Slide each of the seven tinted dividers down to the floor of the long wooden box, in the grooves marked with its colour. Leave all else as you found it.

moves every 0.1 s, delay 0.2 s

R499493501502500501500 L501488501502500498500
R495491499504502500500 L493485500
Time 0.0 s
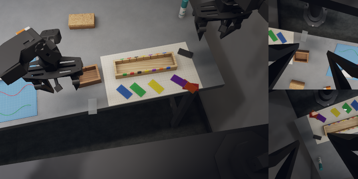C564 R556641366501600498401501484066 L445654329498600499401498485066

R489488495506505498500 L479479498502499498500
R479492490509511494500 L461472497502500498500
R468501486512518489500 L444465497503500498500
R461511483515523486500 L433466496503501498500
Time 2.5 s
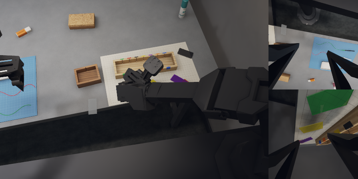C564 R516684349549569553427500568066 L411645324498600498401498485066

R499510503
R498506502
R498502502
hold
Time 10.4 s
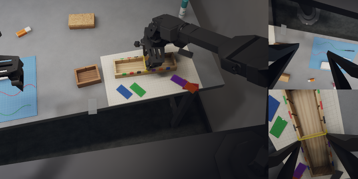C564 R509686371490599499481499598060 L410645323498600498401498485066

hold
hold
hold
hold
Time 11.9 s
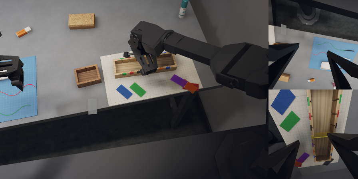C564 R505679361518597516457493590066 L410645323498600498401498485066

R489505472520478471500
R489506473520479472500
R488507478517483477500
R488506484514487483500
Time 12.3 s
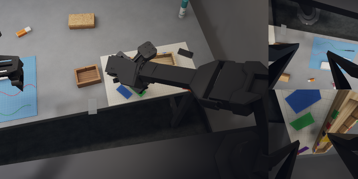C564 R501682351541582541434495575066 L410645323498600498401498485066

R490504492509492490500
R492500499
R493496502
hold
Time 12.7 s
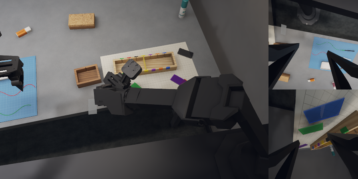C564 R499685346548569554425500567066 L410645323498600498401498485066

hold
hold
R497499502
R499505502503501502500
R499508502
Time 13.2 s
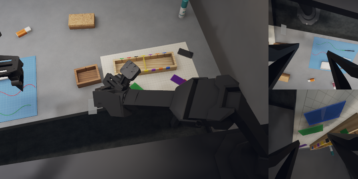C564 R498686346548569554425500566066 L410645323498600498401498485066

R500509501
R499507501
R498505501
R498502501
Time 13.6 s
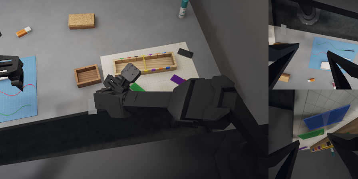C564 R499690346548568555426498567066 L410645323498600498401498485066

hold
R498498501501500501485
hold
hold
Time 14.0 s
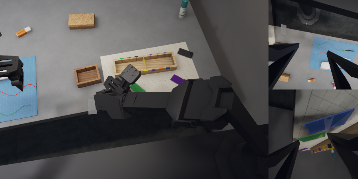C564 R499691346548568555426498567065 L410645323498600498401498485066

hold
hold
R497498502500500501490
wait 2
R497488502501500502500
R497478503501500504500
R498468505500501507500
R498459507498503511500
R494456513492507519500
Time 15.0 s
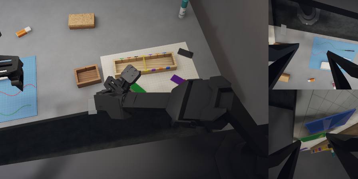C564 R499691346549568555426499567059 L410645323498600498401498485066

R490458518485511526500
R488462521480513531500
R486464522478514534500
R486469520477513534500
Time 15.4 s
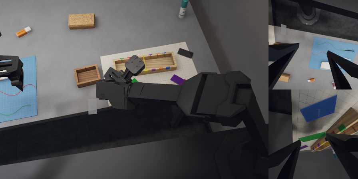C564 R498682348540581543431496572059 L410645323498600498401498485066

R485472519477512534500
R486477517478512534500
R488480517479512534500
R488485517481513534500
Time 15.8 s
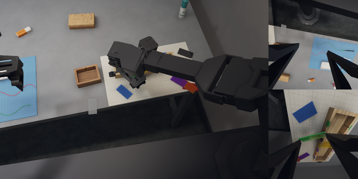C564 R496678353519597517442497581059 L410645323498600498401498485066

R488488517482514534500
R488489518483515534500
R487489519484516534500
R488491520486517533500
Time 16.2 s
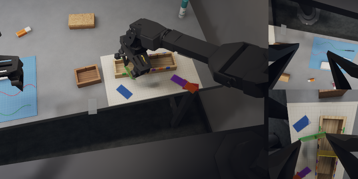C564 R493678358481598489455501590059 L410645323498600498401498485066

R488496520487518530500
R490501519489517525500
R492503517491515519500
R493500515495510513500
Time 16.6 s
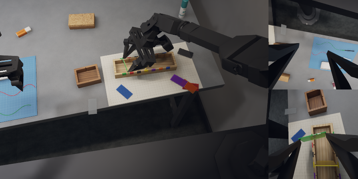C564 R490677363451585481469503595059 L410645323498600498401498485066

R494496512499506508500
R495493509
hold
hold
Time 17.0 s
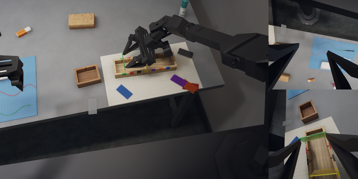C564 R489680367436574482480506598059 L410645323498600498401498485066

hold
R497495502500500502500
R497497500499500502500
R497499500
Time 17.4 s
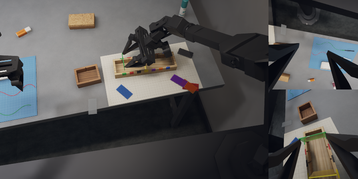C564 R488680367435574483481506598059 L410645323498600498401498485066

R497498501
R497499501
R497499502
R497498502500501502500
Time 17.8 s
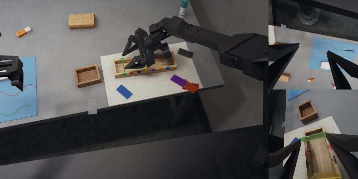C564 R488681367435573481481508598059 L410645323498600498401498485066

R497497501
R497496501
R497496501501500502500
R497496501
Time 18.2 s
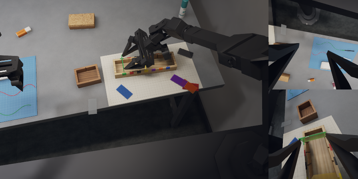C564 R488682367434573481481509598059 L410645323498600498401498485066

hold
hold
hold
R498496502502500501500
R498496502502499501500
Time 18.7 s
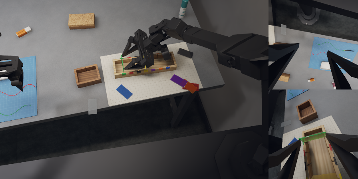C564 R487683367434573481481508598059 L410645323498600498401498485066

R498497502
R497496502502500501500
R496492501504500502500
R496488499507499502500
R496487498508499502500
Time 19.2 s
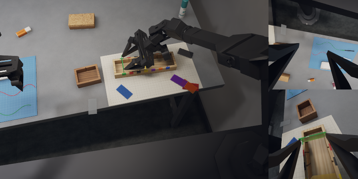C564 R487684367434573481481508598059 L410645323498600498401498485066

R495485498508499503500
hold
hold
hold
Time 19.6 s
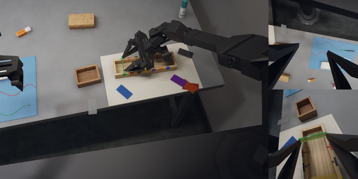C564 R488685367434574484480503598059 L410645323498600498401498485066

R496491499503499502508
R497497499503498500500
R496491502504499498500
R495484506506499495508
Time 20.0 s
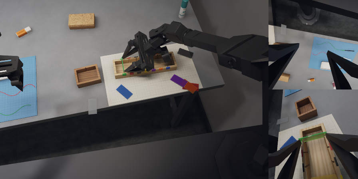C564 R488685366434574485480502598059 L410645323498600498401498485066

R494480508508500489500
R494481508509500482500
R495486508510500476500
R496490507510499471500
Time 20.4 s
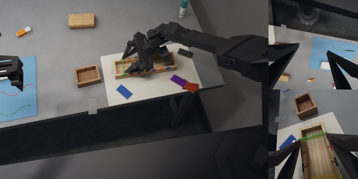C564 R488686366440578486480502598060 L410645323498600498401498485066

R496492507510499470508
R497494506510499471500
R497494506509499476500
R497493505508499481500
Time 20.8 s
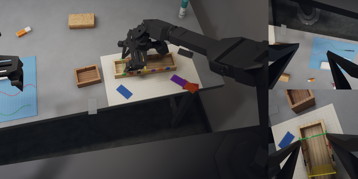C564 R488686368466594492482501598060 L410645323498600498401498485066

hold
hold
hold
R496493503502500500510
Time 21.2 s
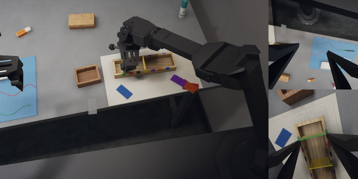C564 R488686368490600499482499598060 L410645323498600498401498485066

hold
hold
hold
hold
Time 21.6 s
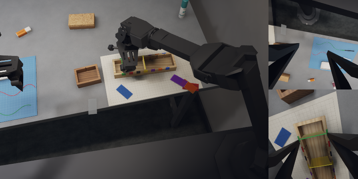C564 R488686368493600500481499598066 L410645323498600498401498485066

hold
R494482504502500503500
R493471503504499503500
R494466497505497501500
R495463490508493497500
R494462480512487490500
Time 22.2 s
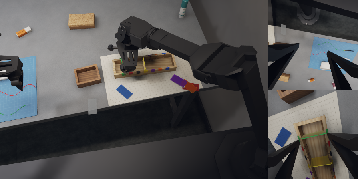C564 R488685368493600499481499598066 L410645323498600498401498485066

R493468471515481483500
R494480465517477476500
R495489464518475473500
R496493467519476472500
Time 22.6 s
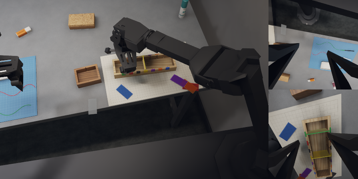C564 R489680364504600507470495595066 L410645323498600498401498485066

R497497471520477471500
R498502474520479471500
R497504476520480472500
R497506480517483477500
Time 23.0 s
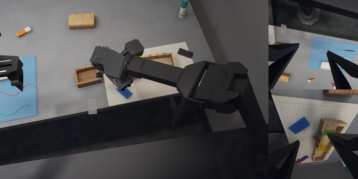C564 R487680352530591530443492582066 L410645323498600498401498485066

R497508485513487482500
R496504493509492490500
R495499499
R495495502
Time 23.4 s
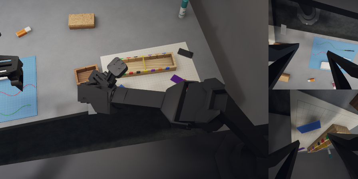C564 R486683344545573552426497567066 L410645323498600498401498485066

hold
hold
hold
R496499502502500502500
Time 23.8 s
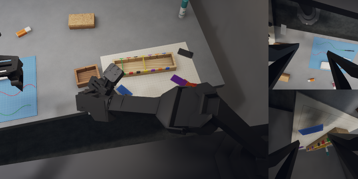C564 R486685344547568556424499565066 L410645323498600498401498485066

R497505502502501502500
R497509502
R497508502
R497505502
